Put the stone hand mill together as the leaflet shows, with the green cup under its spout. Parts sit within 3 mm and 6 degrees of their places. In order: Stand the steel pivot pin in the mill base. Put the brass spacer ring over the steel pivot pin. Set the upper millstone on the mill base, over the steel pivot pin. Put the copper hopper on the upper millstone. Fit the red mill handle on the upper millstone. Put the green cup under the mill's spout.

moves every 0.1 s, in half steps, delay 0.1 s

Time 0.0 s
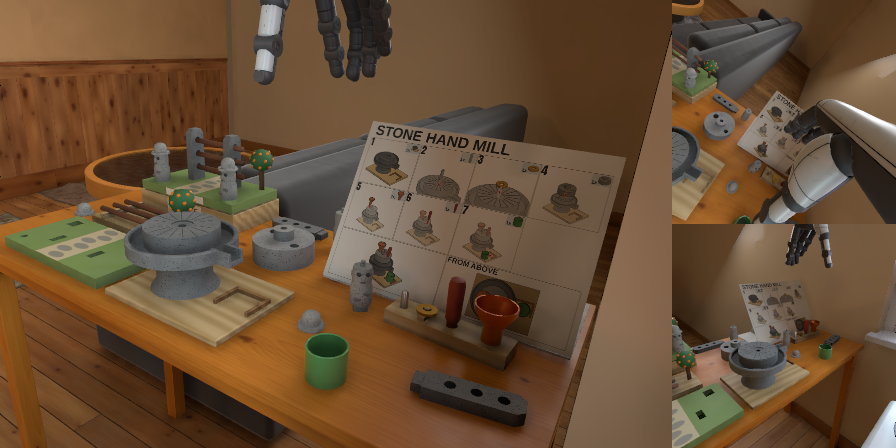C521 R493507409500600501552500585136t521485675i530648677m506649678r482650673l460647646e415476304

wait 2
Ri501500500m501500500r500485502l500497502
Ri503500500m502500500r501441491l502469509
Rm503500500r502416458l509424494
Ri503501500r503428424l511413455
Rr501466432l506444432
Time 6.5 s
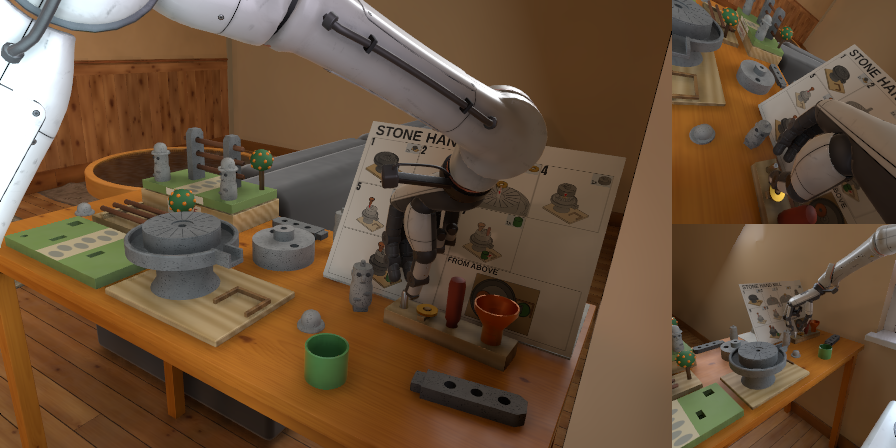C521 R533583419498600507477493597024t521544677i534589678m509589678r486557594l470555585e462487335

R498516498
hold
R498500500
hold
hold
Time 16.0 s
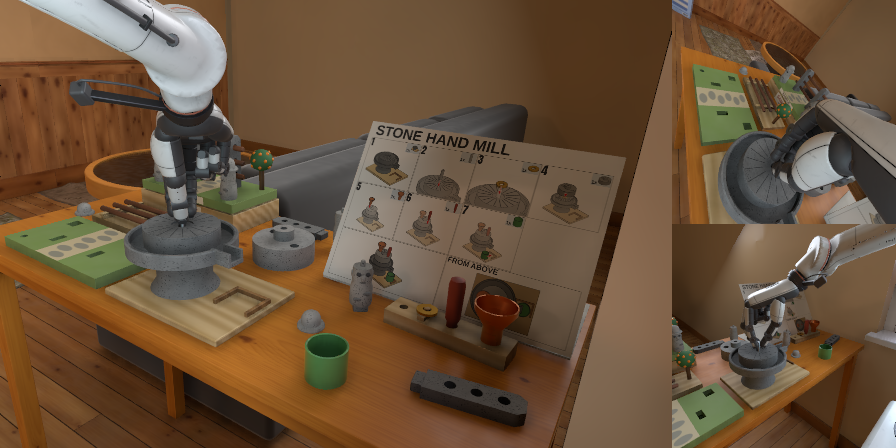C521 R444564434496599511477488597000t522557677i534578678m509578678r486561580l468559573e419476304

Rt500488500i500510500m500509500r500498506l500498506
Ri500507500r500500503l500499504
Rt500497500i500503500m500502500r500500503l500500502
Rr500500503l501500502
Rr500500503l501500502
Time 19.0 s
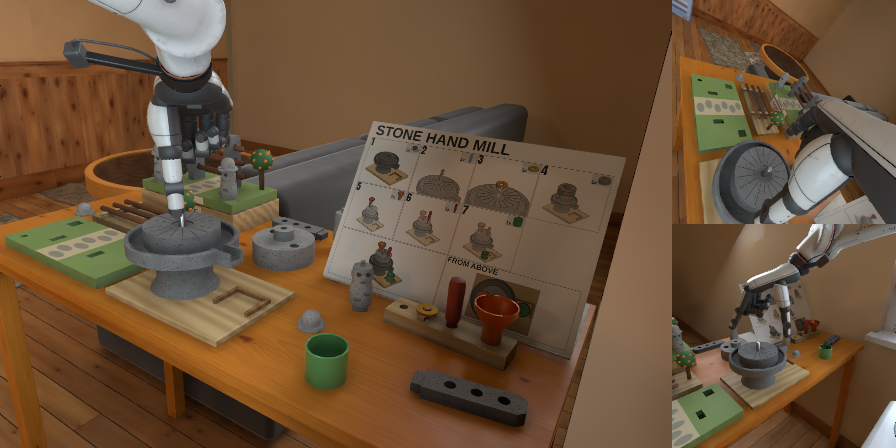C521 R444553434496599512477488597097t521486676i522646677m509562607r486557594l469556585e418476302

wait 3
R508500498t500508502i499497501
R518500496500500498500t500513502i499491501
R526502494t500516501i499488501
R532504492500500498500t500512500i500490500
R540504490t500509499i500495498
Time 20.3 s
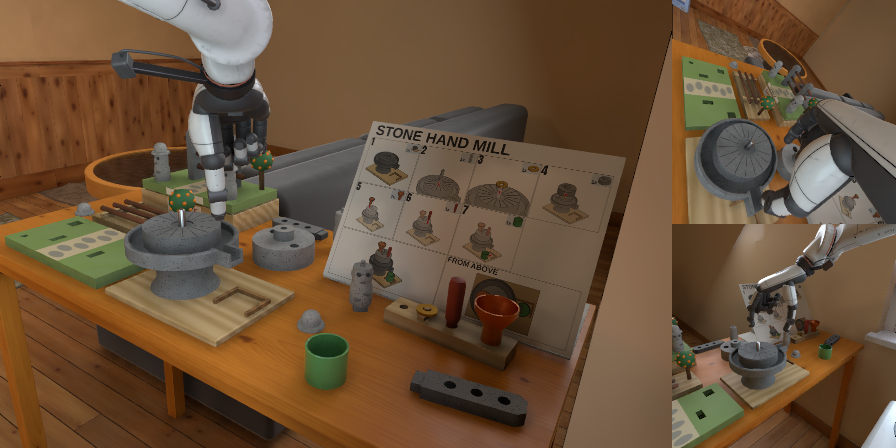C521 R461555431499599511477489597056t521515677i521622678m509562605r486557594l469556585e419475307

R558506488500502496500t500509488i500489489
R558506488500502496500t500508485i501488484
R558506488498500494500t500504490i502489481
R558506488t501504489i502491488
R560504488498500496500t502508492i501496494
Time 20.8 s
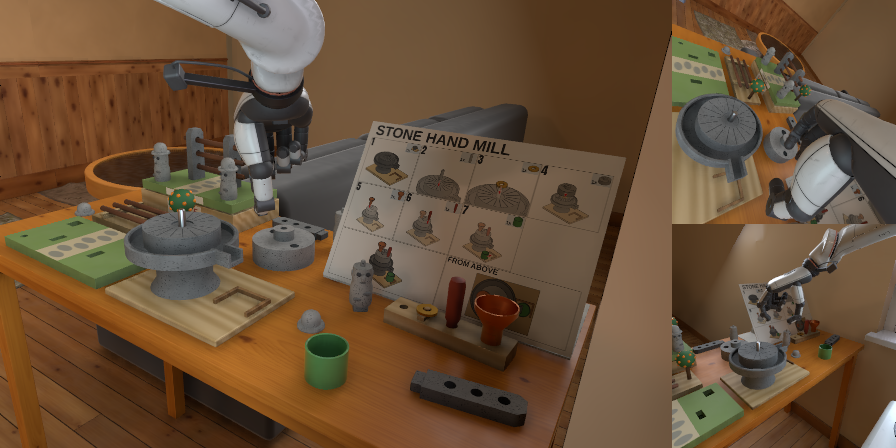C521 R477557428503599511477490597033t522528662i522603662m509562605r486557594l469556585e423475313

R560506486498500496500t501506494i500497499
R558506488500500496500i500499500
R558506488500500494500
R558506488t501501500
R558506488498502496500t501500500i500499500
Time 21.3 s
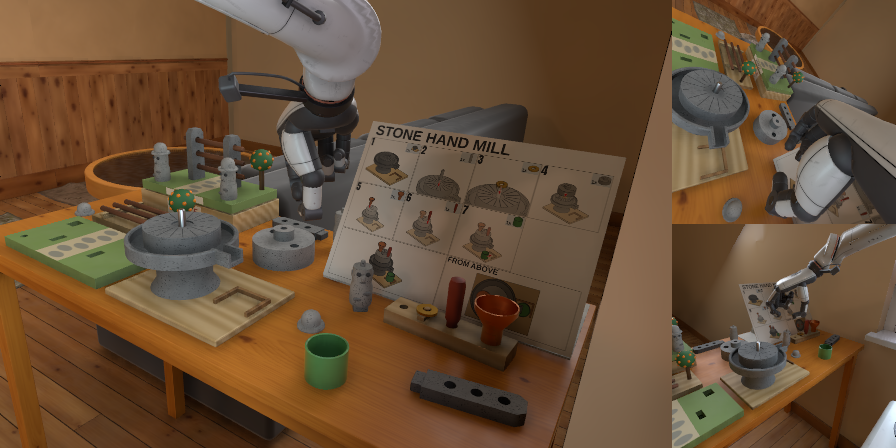C521 R494559425506599510476492597024t523534655i524598656m509562605r486557594l469556585e429475318

R558506488498502496500t501501500
R558506488500500494500t500501500
R558508486
R558508488498500496500
R558508488498500496500
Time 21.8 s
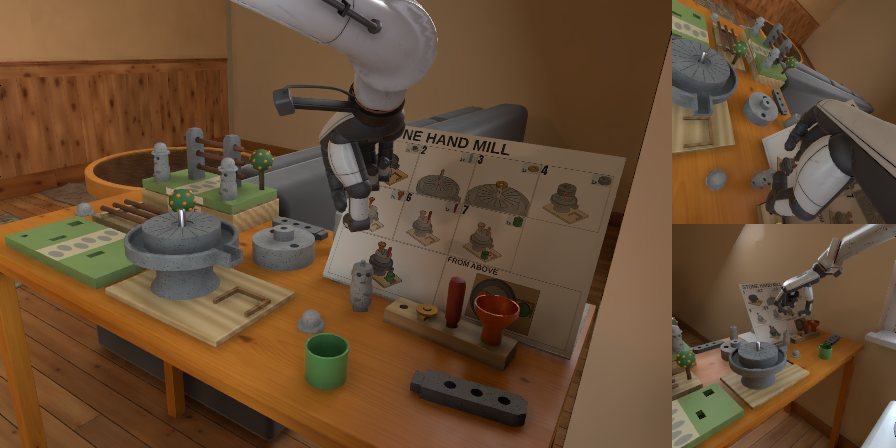C521 R510561421509599509476493597023t524535655i524597656m509562605r486557594l469556585e437477323

R558510488500500494500
R558512488
R556512488498500496500
R552514488498500496500
R548516490500502496500
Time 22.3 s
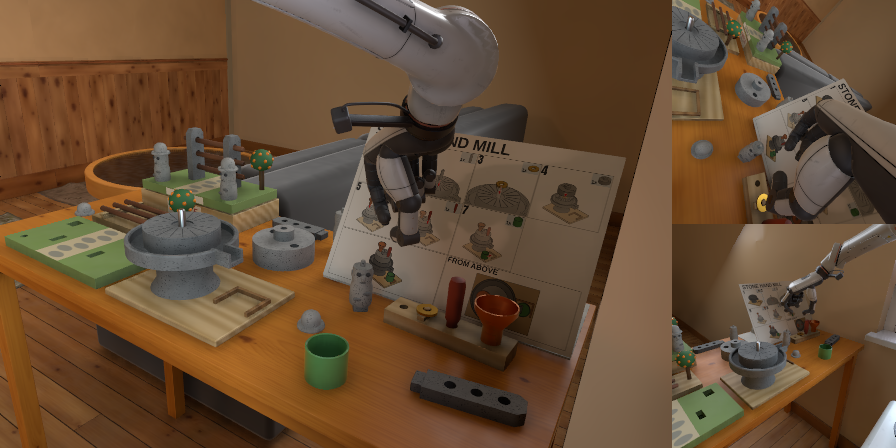C521 R527564418512599508476495597022t524536655i524597656m509562605r486557594l469556585e446479328

R542516490500502496500
R536514492500500496500
R530512492500500496500
R526512494
R518508496
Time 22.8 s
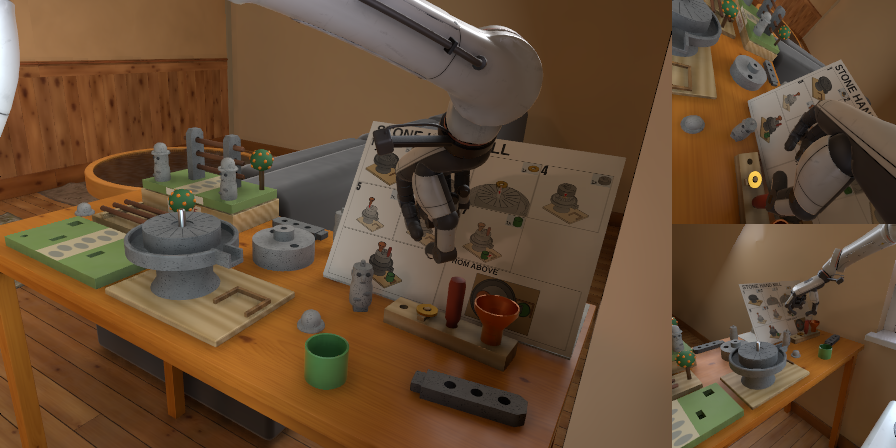C521 R538569416515599508476496597022t524536655i524597656m509562605r486557594l469556585e454482331

R512504496500500498500
hold
R500500498
hold
hold
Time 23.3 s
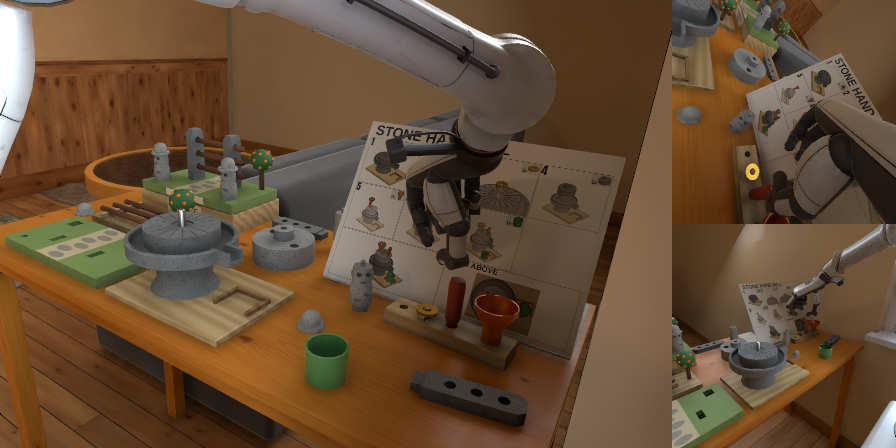C521 R542570415516598508476496597022t524536655i524597656m509562605r486557594l469556585e456483331

hold
hold
R498496498
R496496498
hold
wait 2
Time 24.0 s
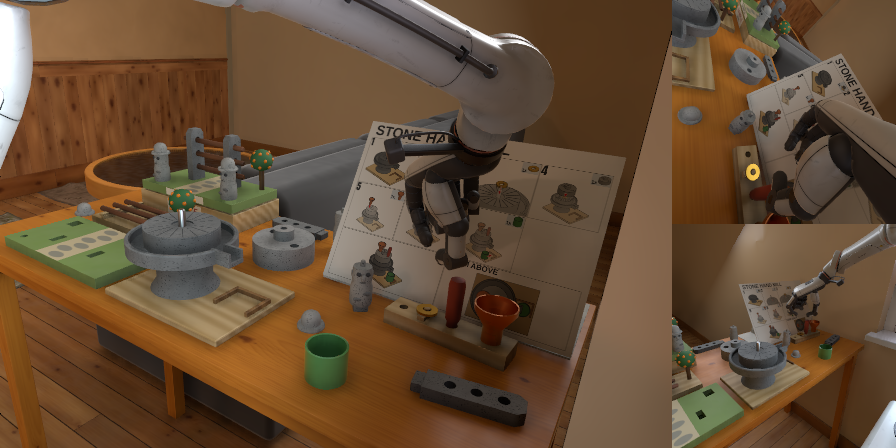C521 R541570415516598508476496597022t524536655i524597656m509562605r486557594l469556585e456483331

R500508500
R498520502500498498500
R498536500
R498546498
R498552498
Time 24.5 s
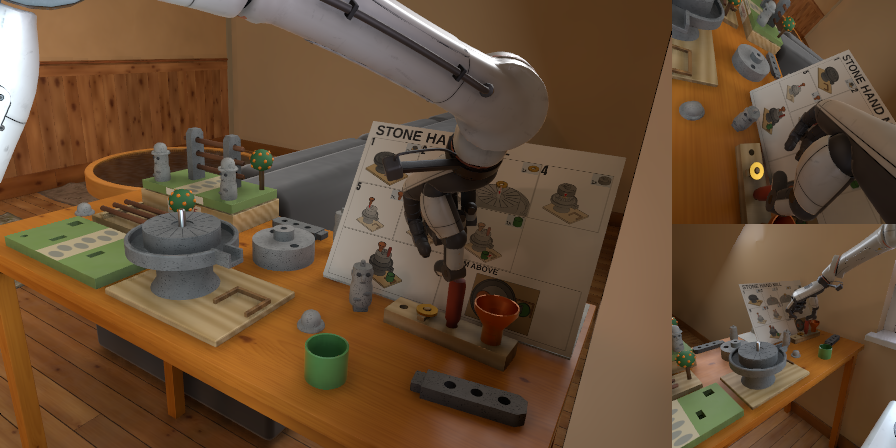C521 R541576416516598508475497597022t524536655i524597656m509562605r486557594l469556585e457484332

R498548500
R498542500
R498538498
R500532498
R498526498
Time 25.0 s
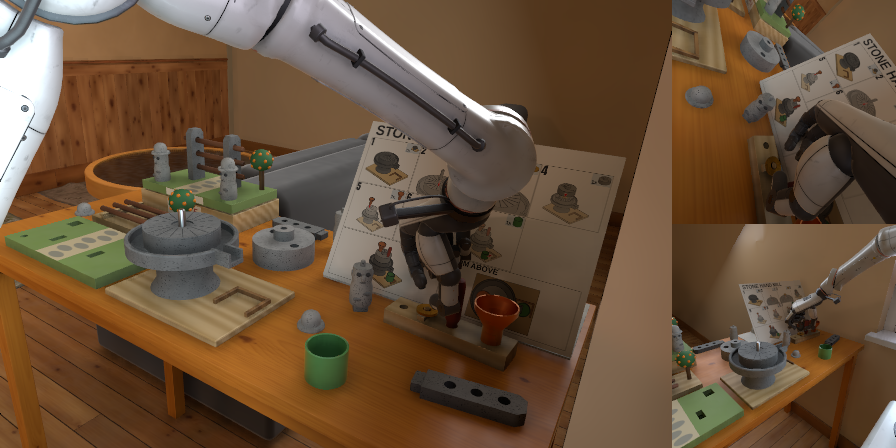C521 R541588416516598508475497597022t524536655i524597656m509562605r486557594l469556585e460486334

R498520498
R498514498
R498506498
hold
hold
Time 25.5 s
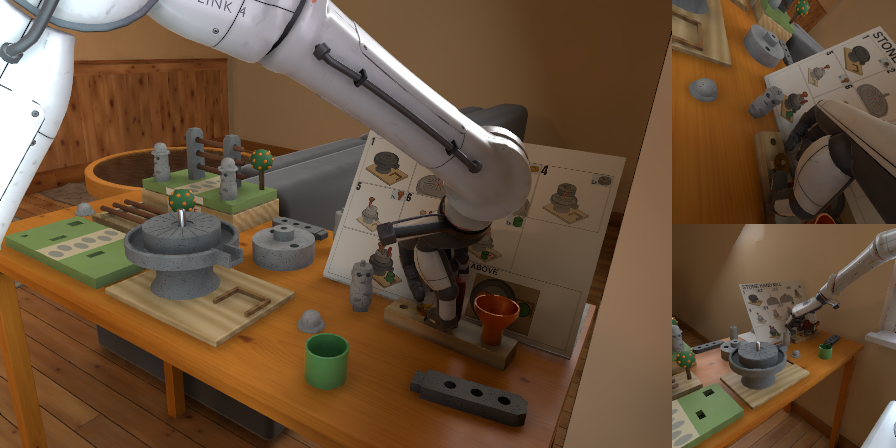C521 R541594416516598508475497597022t524536655i524597656m509562605r486557594l469556585e462487334

R500498500
Rt500503500i500497500
Rt501505500i501495500
hold
Rt500503500i500495500
Rt500502500i500495500
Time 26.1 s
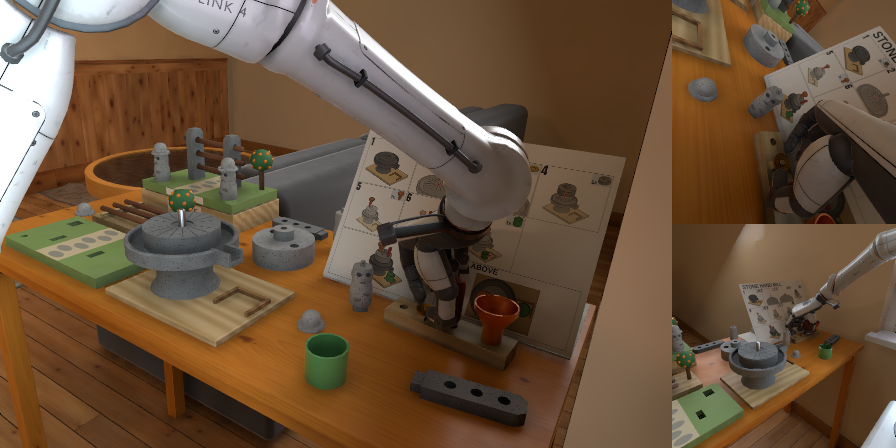C521 R541594416517598508475497597016t524540655i525593656m509562605r486557594l469556585e462487335

Rt500502500i501495500
Rt500503500i501495500
Rt500503500i501495500
Rt500500499i500499499
Rt500501498i500498498m500500497r500500497l501500497
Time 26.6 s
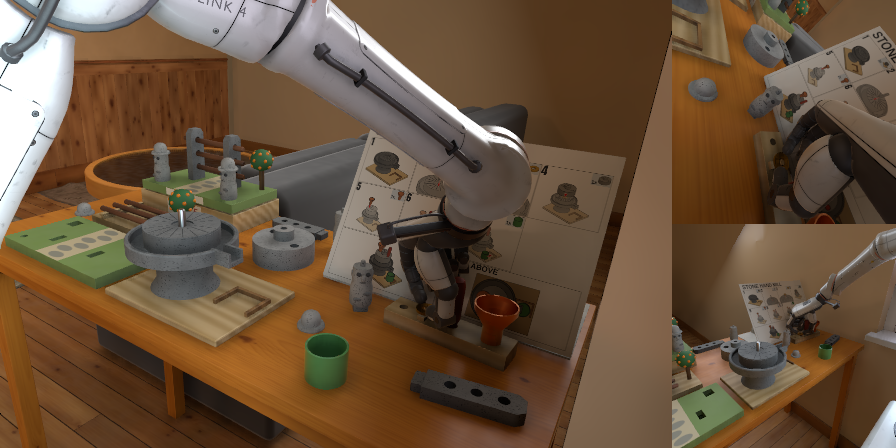C521 R541593416517598508475497597011t524542655i525587657m509562605r486557594l469556585e462487335

Rm500499495r500500496
Rt500504499i500497499r500500496l501501496
R498496498m500500495r500500496l501501496
R498488498m500500496r500501496
R500478498l500501497
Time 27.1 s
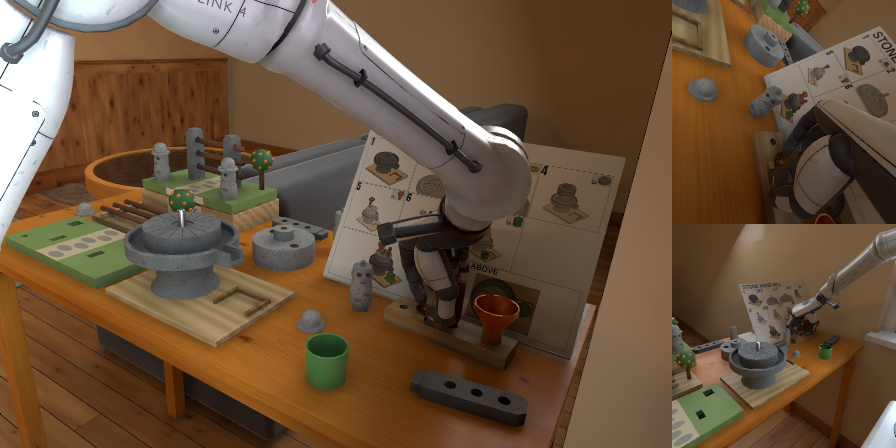C521 R541593416517598508475497597011t524542655i525587656m509561600r486557589l470556580e462487334

R500462500m500501498r499501497
R498450498
R498436498i500497499m500501499r500501499
R500430498i500498500m500500499r500501499
R500440500t500501501i500499501m499499510r500499509l501498508
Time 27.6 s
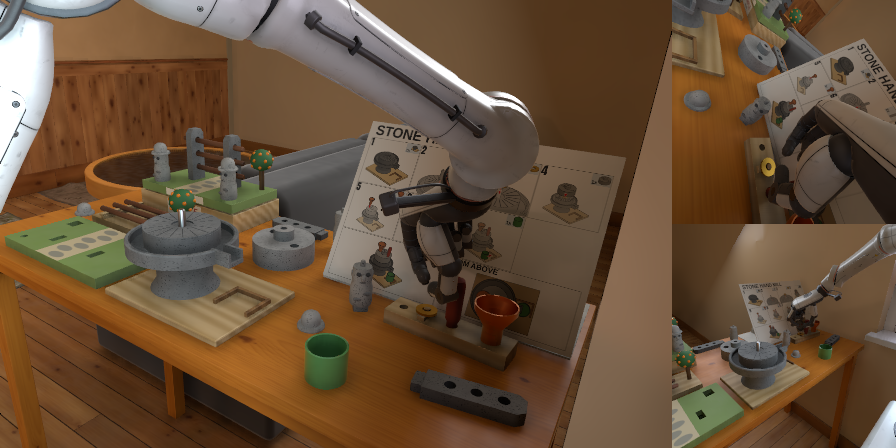C521 R541582416517598508475496597007t524545654i525585655m509562596r486558585l470558577e458484333

R500456500t500504501i500497501
R498480500t500505501i500496501
R498492498t500505500i501495500r500500502
Rt500504500i501495500
Rt500504500i501494500
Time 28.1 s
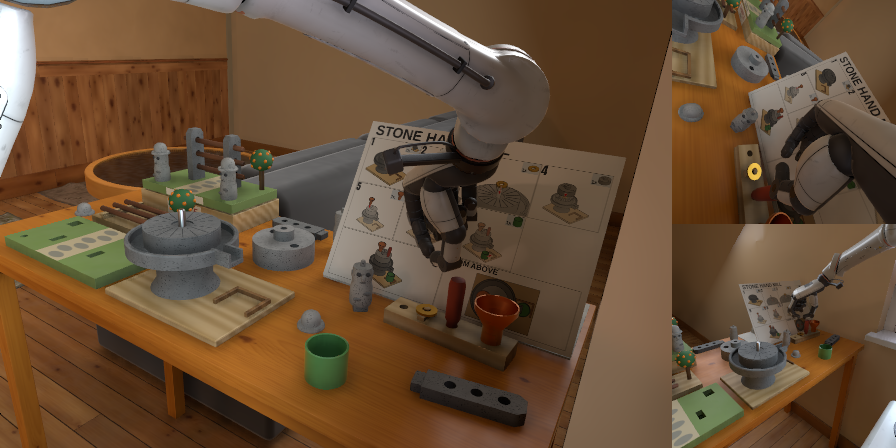C521 R541573416517598508475497597000t525550655i526581657m509561605r486557594l470555585e456483331

Ri500495500m500501500
Rt499500500i499502500
R498496498500502502500t500493500i499510499
R496492500498506506500t500487501i498515499
R498490500498512510500t500484501i498518500
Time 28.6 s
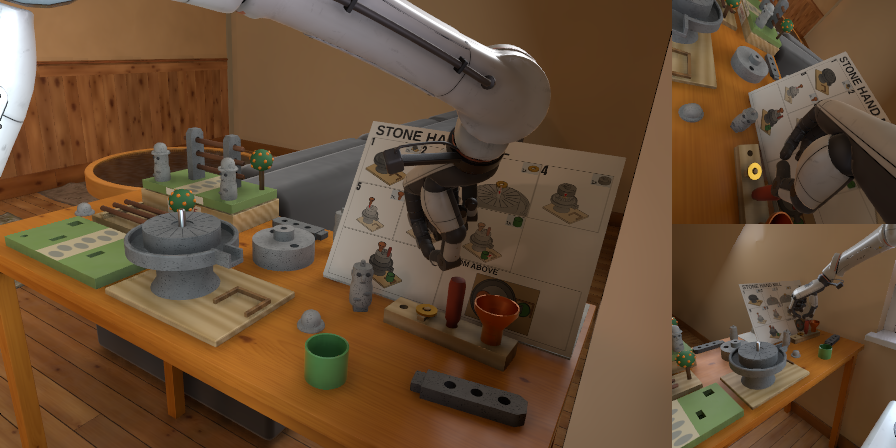C521 R541573416516598508476496597000t524552655i526580657m509562605r486557594l470555585e456483331

R500490498498516514500t499488501i498512500
R502492498498516516500
R502496498498514516500t500498499
R502496498498512512500
R502494498500510508500
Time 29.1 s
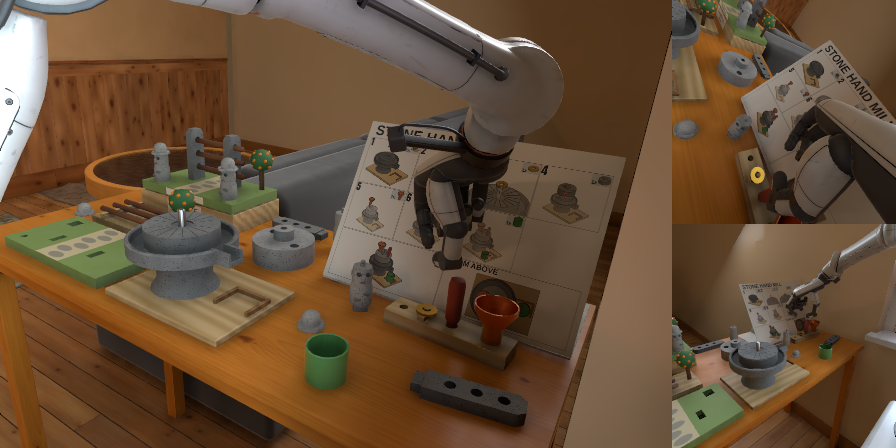C521 R541571415504600504489496599023t523536656i524597656m509562605r486557594l470555585e458485332

R500496498500506504500
hold
hold
hold
R496504500
R496514500502498498500
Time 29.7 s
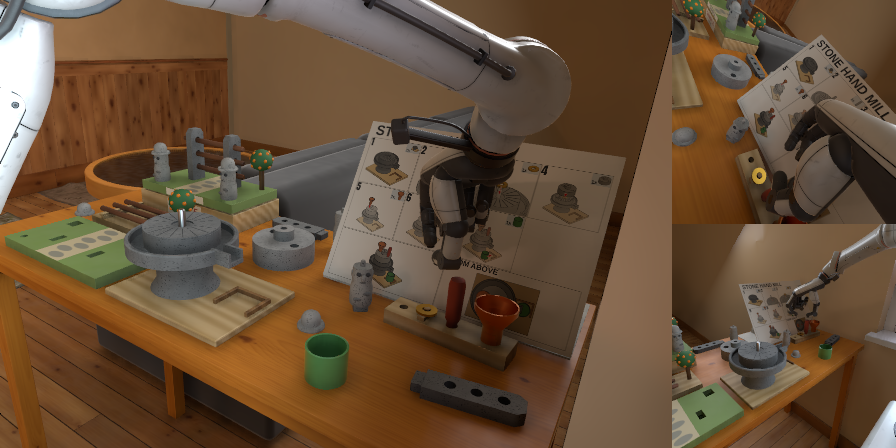C521 R541571415500600503494497600023t524536655i524597656m509562605r486557594l470555585e459485332

R496532500
R498546498500498500500
R498550498
R498548498
R498542498
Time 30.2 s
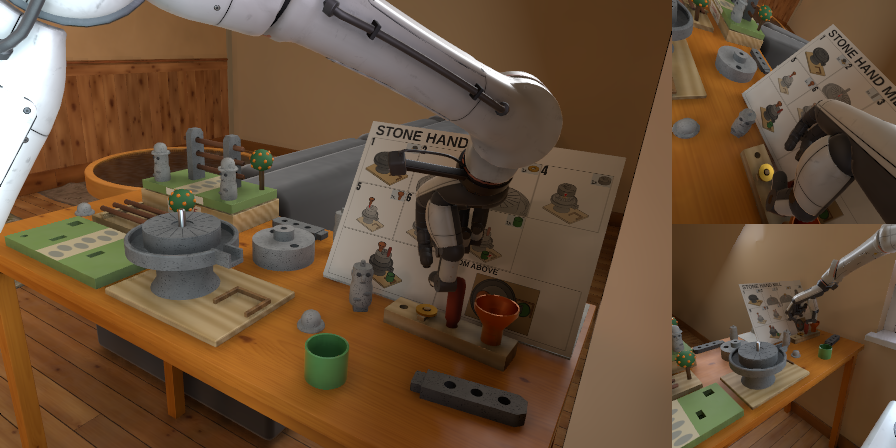C521 R541581415500600504493496600023t524536655i524597656m509562605r486557594l470555585e461486334

R498538500
R498532498
R498528498
R500520498
R498512500
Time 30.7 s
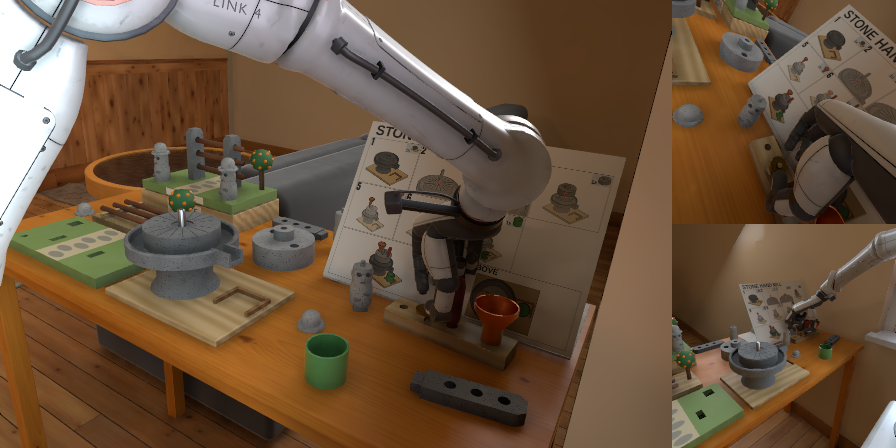C521 R541591415500600504493496600023t524536655i524597656m509562605r486557594l470555585e464488335

R498504500
R498500498
hold
hold
Rt500505500i500497500
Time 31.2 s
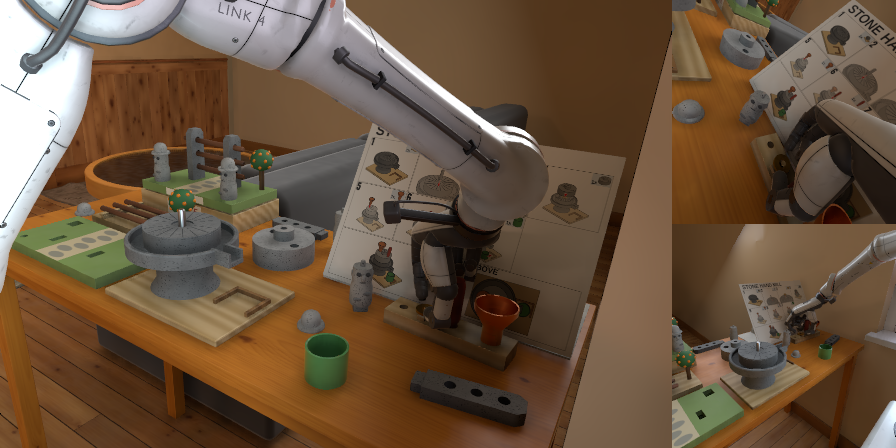C521 R541593415500600504493496600023t524536655i524597656m509562605r486557594l470555585e465488335

Rt501507500i501495500
hold
Rt500503500i500495500
Ri500495500
Ri501495500
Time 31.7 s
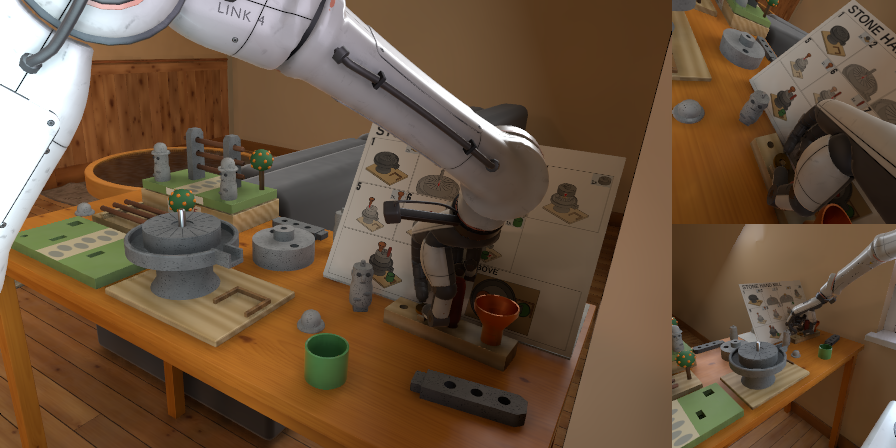C521 R541593415500600504493496600013t525542655i524592657m509562605r486557594l470555585e464488335

Rt500502500i501495500
Rt500503500i501495500
Rt500499499i500499499
Rt500502498i500497498m500500498r500500498l500500498
Rm500500495r500500496l500500496
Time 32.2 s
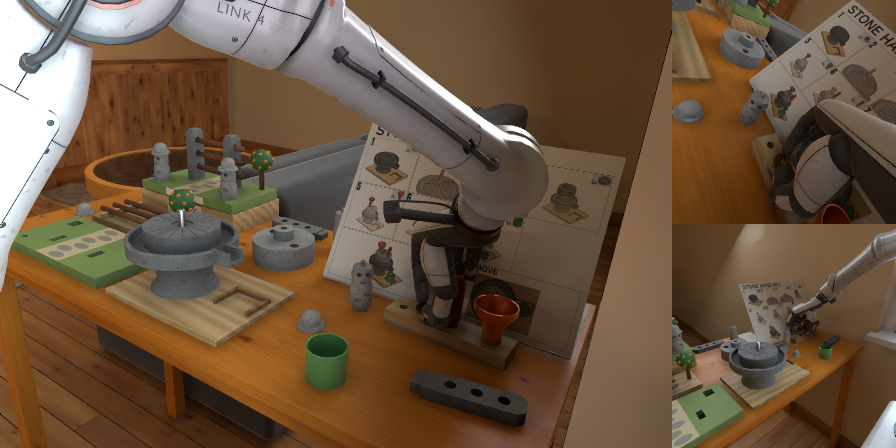C521 R541593415500600504493496600011t524542655i525588657m509562605r486557594l470555585e464488335

Rt500504499i500497499r500500496
Rm500500495r500500496l501501496
R498488500m500500496r500500496l501501497
R498478500t501503499m500500496r500501496l501501497
R500462498
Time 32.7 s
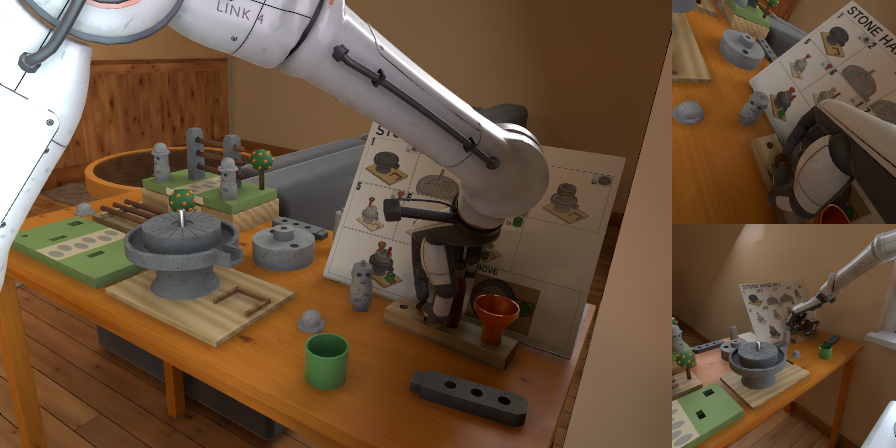C521 R541592416500600504493496600011t524542655i525588657m509562598r486557588l470556579e464488335

R500450498r500502498l500501498
R500436498
R498428500
R498438498
R498458498
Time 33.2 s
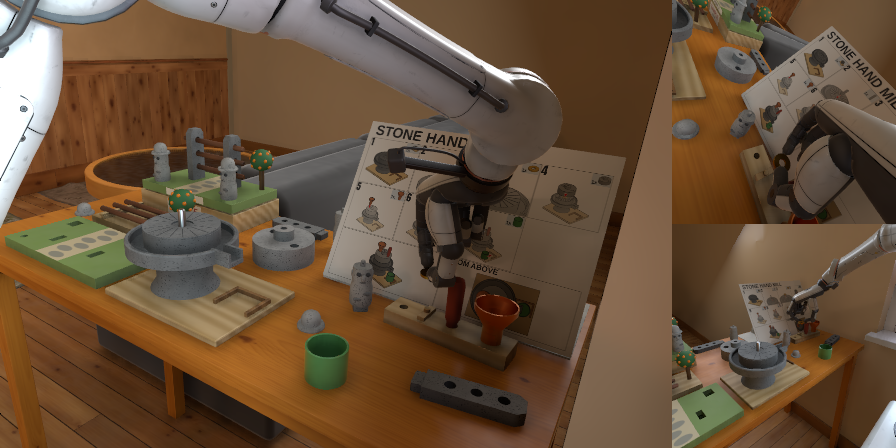C521 R541576415501600504493496600011t525542655i525588657m509562596r486559585l470558577e460486333

R500478500
hold
hold
hold
R482488502
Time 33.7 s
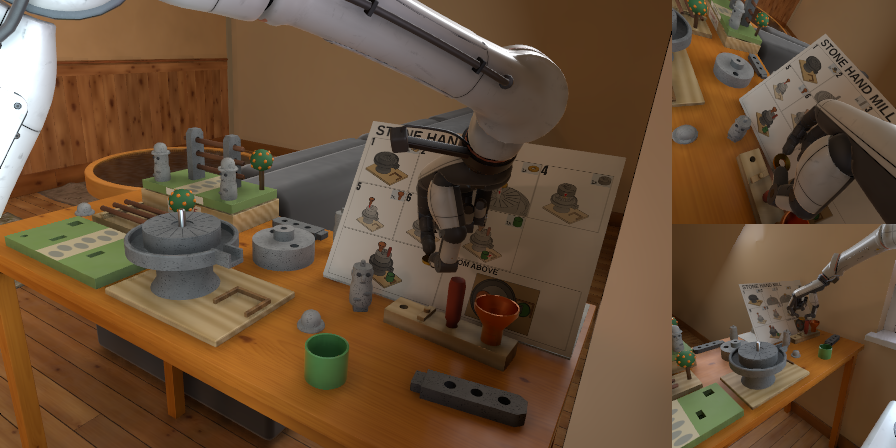C521 R541573415500600504493496600011t525542655i525588657m509562596r486559585l470558577e459485333

R464476504
R440466510
R420462514500498502500
R404466518
R396472520
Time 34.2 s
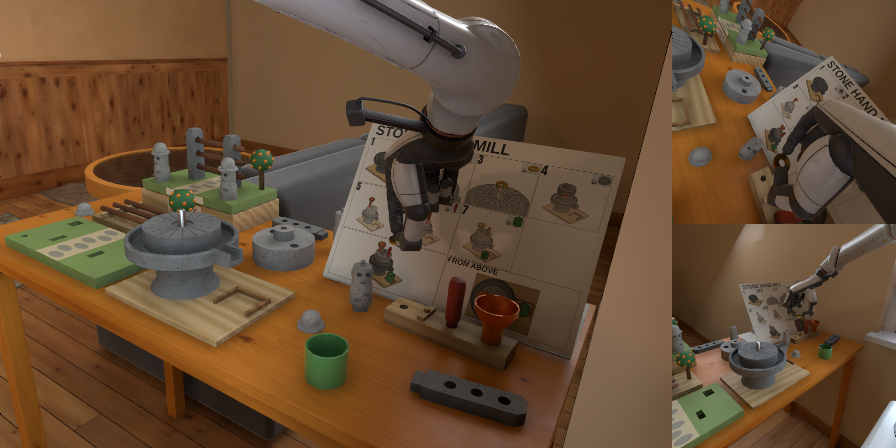C521 R526566418500600504492496600011t525542655i525588657m509562596r486559585l470558577e450481330

R394478522498496502500
R392480522
R392484520
R394486520500498502500
R394486522500496502500
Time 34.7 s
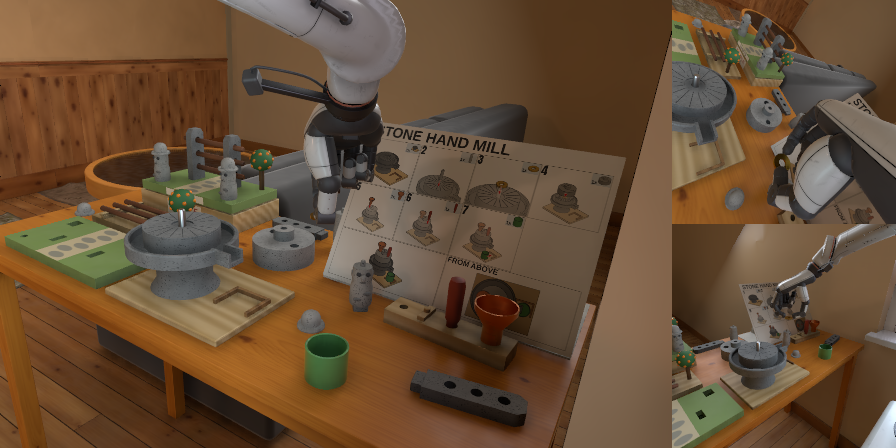C521 R496560425499600503490497599011t525542655i525588657m509562596r486559585l470558577e433476322

R394486522
R396488520500496504500
R392490520
R394494520
R396498522502498502500
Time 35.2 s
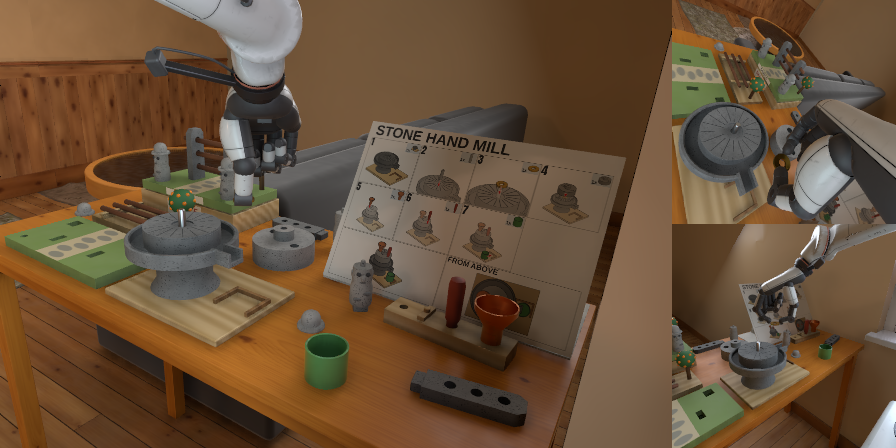C521 R467558431498600502488498599011t525542655i525588657m509562596r486559585l470558577e423475312

R404506520502496502500
R422514516t499503499m500501499
R444516512500498504500
R464516506
R484508502
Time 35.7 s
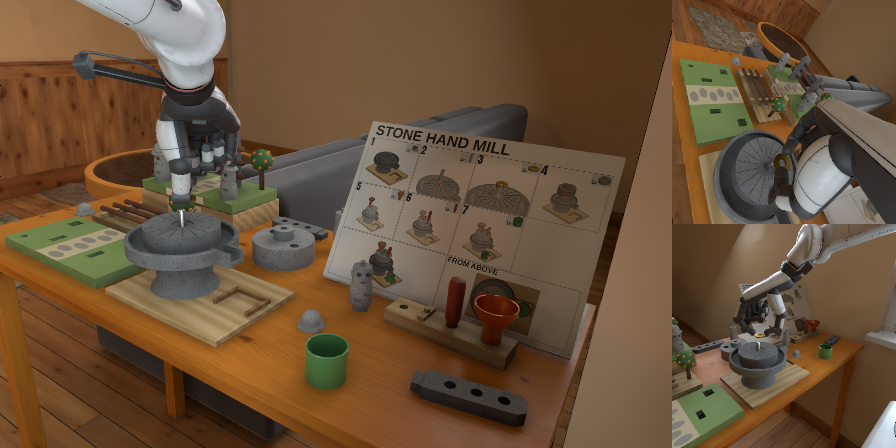C521 R445561436497600502486498599012t524542655i525588657m509563595r486559585l470558577e421475307

R496502500
hold
hold
hold
hold
R504500498
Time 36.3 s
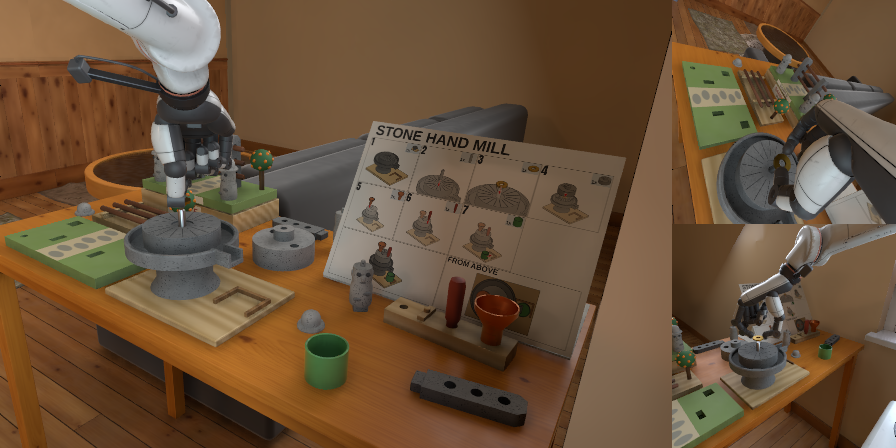C521 R443562436497600502486498599012t524542655i525588657m509563595r486559585l470558577e421475308

hold
hold
hold
R500502500
R500504500502500500500
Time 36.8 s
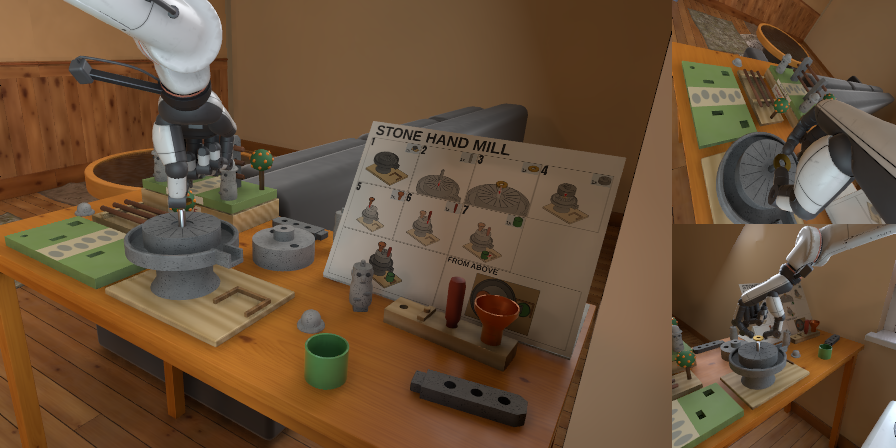C521 R444562436496600502486497599012t524542655i525588657m509563595r486559585l470558577e421475308

R500506500
R500508498
R500508498
R500508498
R500508500
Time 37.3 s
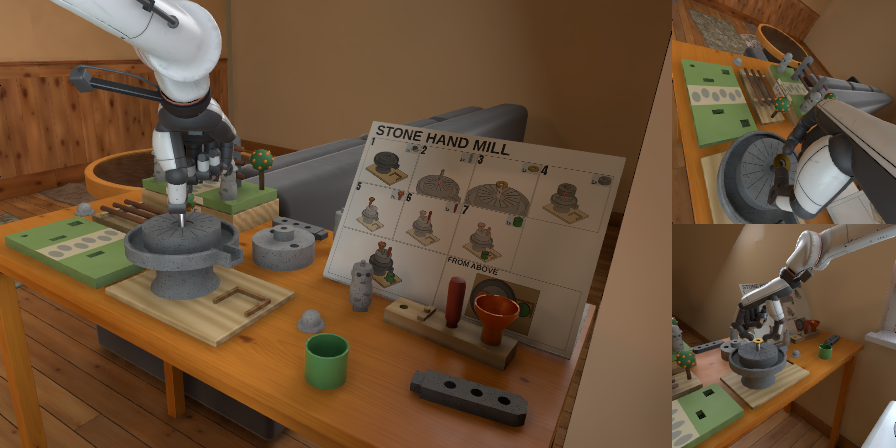C521 R444564436496600503486497599012t524542655i525588657m509563595r486559585l470558577e421475308

R500508500
R500504498
R500502496
hold
hold
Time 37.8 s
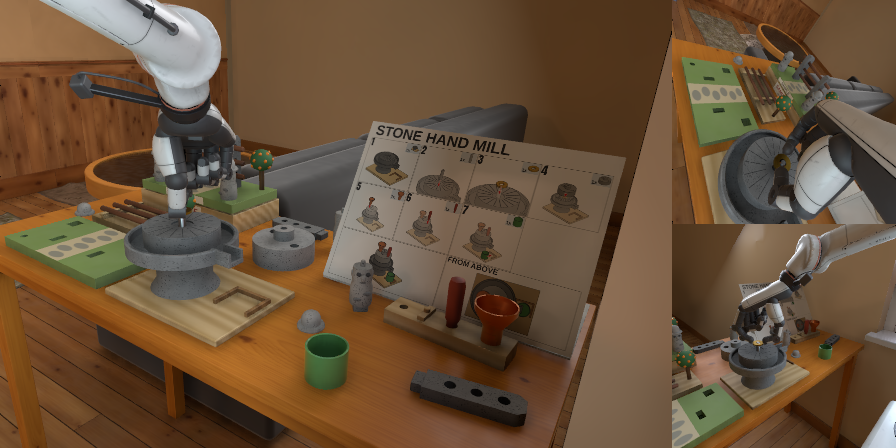C521 R443566436496600503486497599012t524542655i525588657m509563595r486559585l470558577e421475308

hold
R502508500
R502516500
R500518498
R500512498
R500510498
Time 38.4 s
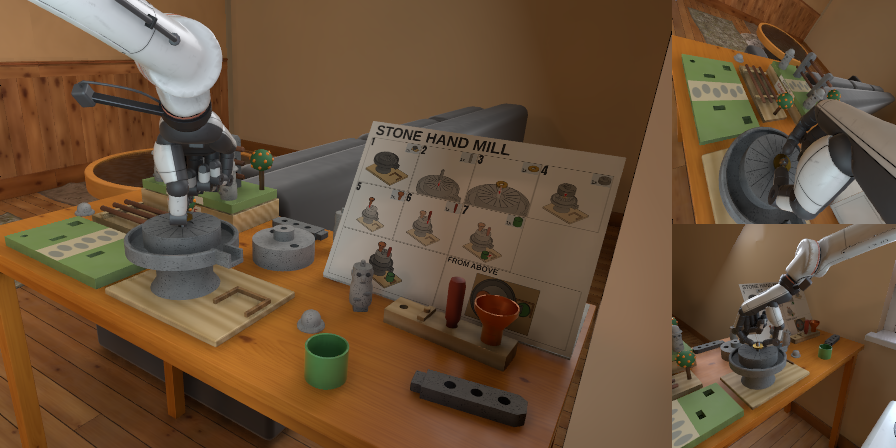C521 R444569436496600503486497599012t524542655i525588657m509563595r486559585l470558577e422475309

R500508498t500502499
Rt500501500i500499500
Rt500499500i500501500
Rt500498500i500502500
Rt500497500i500503500
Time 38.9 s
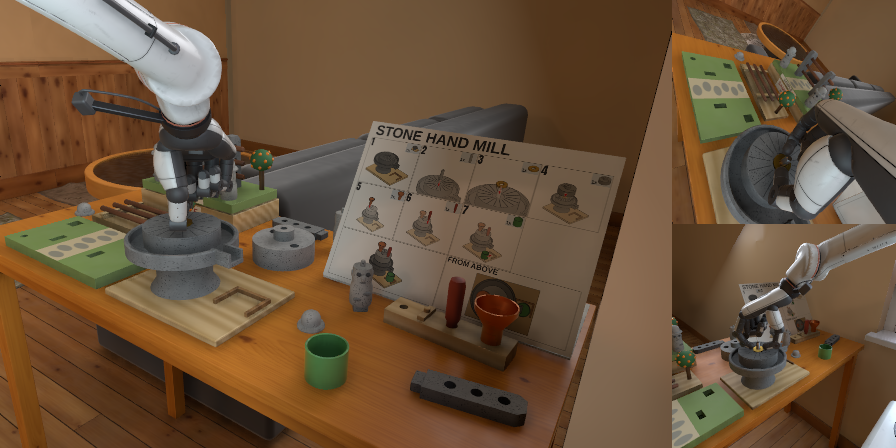C521 R443571436496600503486497599012t524542655i525588657m509563595r486559585l470558577e422475310

Rt500496500i499506500m500499504r500500503l500499502
Rt500498500m500499507
Rm500499508r499501505l500499502
Rm500500506r499500503l500500502
Rt501500500r499500503l500500502
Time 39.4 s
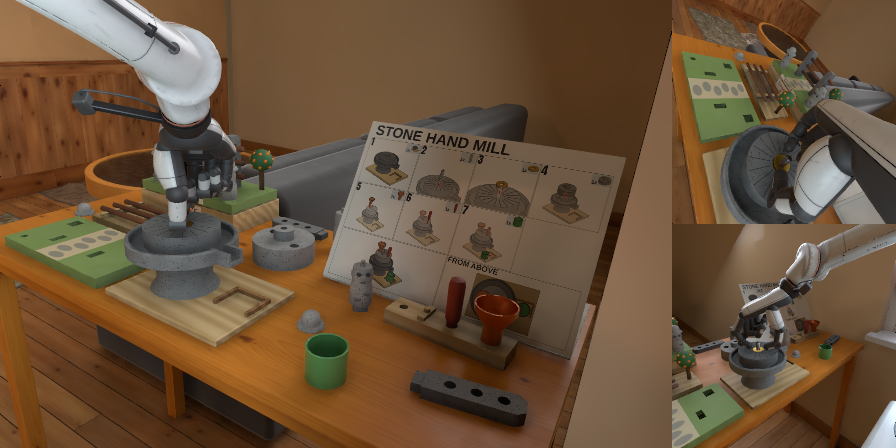C521 R443571436497600503486497599018t523538655i524595657m509562602r486559588l469557579e422475310

Rr500499502l500500502
Rm500500501r500499502l501500502
Rr500499502l501500502
Rr500499502l501500502
hold
R502496500l500499502
R502486500
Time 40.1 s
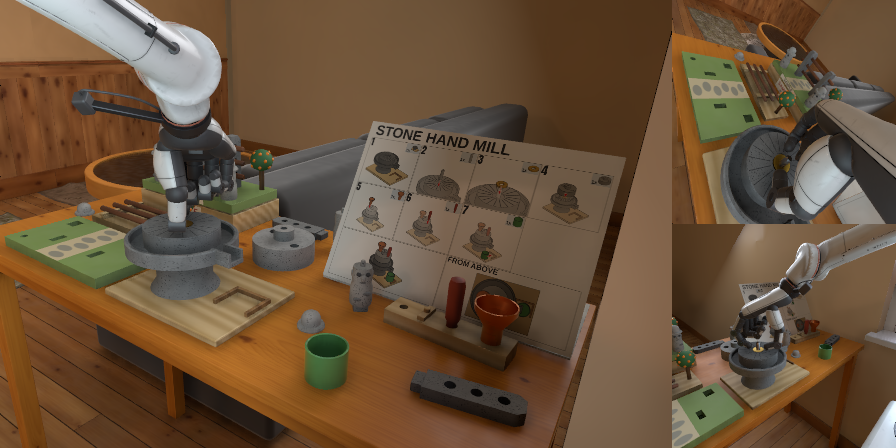C521 R443571436497600503486497599019t524538655i524595657m509561605r486557594l469556583e422475310

R500476498l501499501
R500464498
R500458498l501500500
R502462500
R500474500
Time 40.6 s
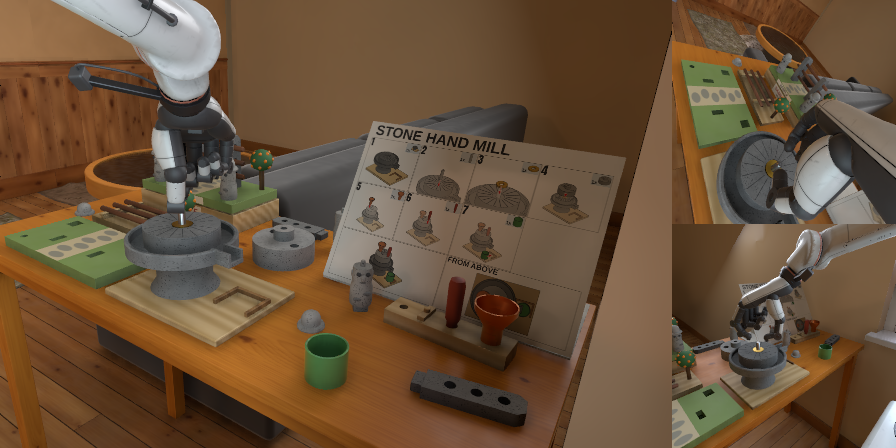C521 R444562436497600503486496599019t524538655i524595657m509561605r486557594l470555585e421475308

hold
R500496498
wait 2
Rt500500501i500501502m500500501
Rt500492511i499512513m499499514
Rt500477521i500530521m498517546
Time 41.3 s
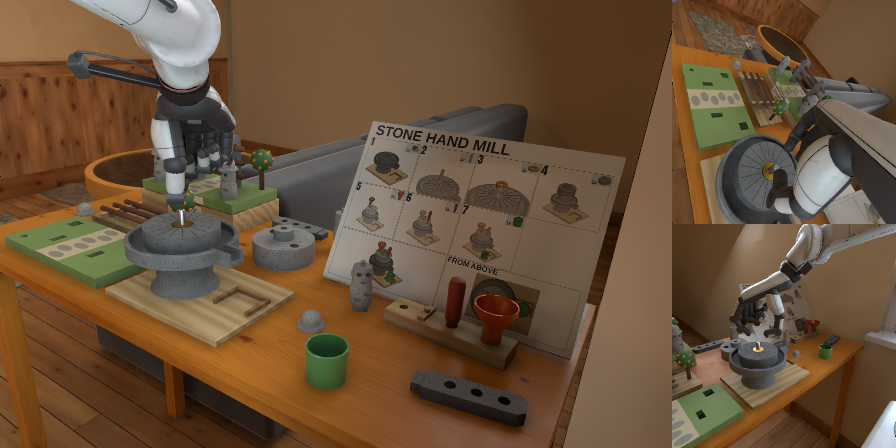C521 R443560436497600503486497599019t524538655i524596658m509561606r486557594l470555584e421475307

Rt501459520i504545517m499558567
Rt500458510i509538506m500577556
Rt497471501i508521499m501562526
Ri506507499m502533503
Rt498494498i503503499m501517499
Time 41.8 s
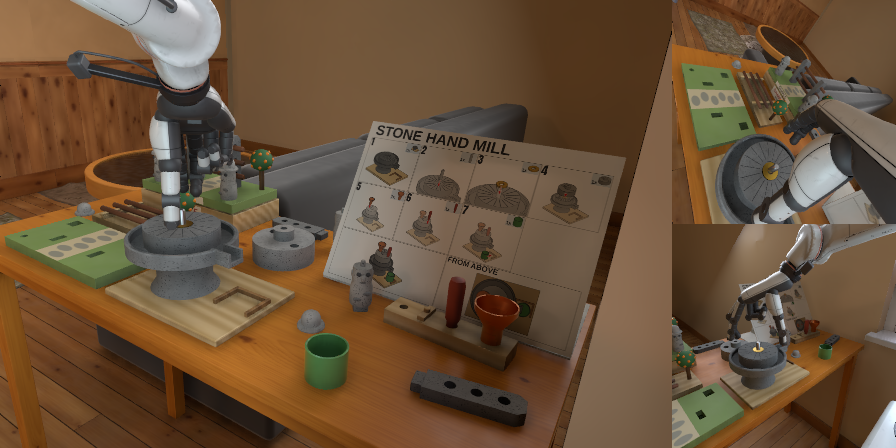C521 R443560436496600503486497599131t523489676i531647677m508636678r486557594l470555584e421475307

Rm501511500
hold
hold
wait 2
R516494506t500502501i501503499m500497500
R532490516500498500500
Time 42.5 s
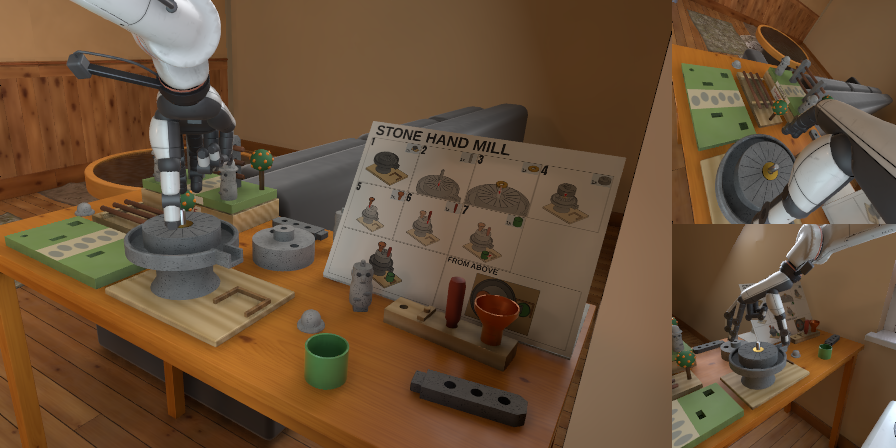C521 R443560436496600503486497599136t522485675i533642679m509649678r486557594l470555584e421475307

R550494534498496500500
R564502548498496498500i500504499
R570516560498496498500
R568524568500496498500
R566522576500496498500
